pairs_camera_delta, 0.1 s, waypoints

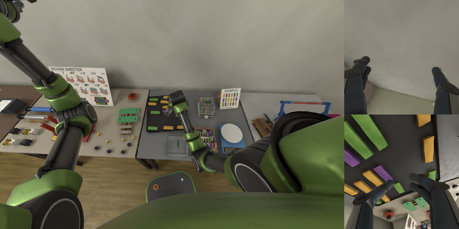R -30 -23 841, -33 53 78, -28 74 -62, 31, tips 0 -25 146, 12 24 147, -12 23 147. L -499 -397 320, -39 -89 24, -22 34 91, 126, tips 0 75 145, 12 -74 147, -12 -74 147. Base. Head -14 57. Camera 781, 0 -54 -84

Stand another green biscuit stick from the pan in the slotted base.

R: position x=-64 y=-21 z=+40 rotation rx=+1.1 ry=-18.2 rz=+11.6 grip=+1 thumb thumb_x=+0 thumb_y=+0 thumb_z=+0 index index_x=+0 index_y=+0 index_z=+0 middle middle_x=+0 middle_y=+0 middle_z=+0 | L: position x=+1 y=+0 z=+0 rotation rx=-0.4 ry=+0.1 rz=-0.1 | base forward=+0 left=+0 turn_left=+0.0 | head pan=+0.2 tilt=+0.0
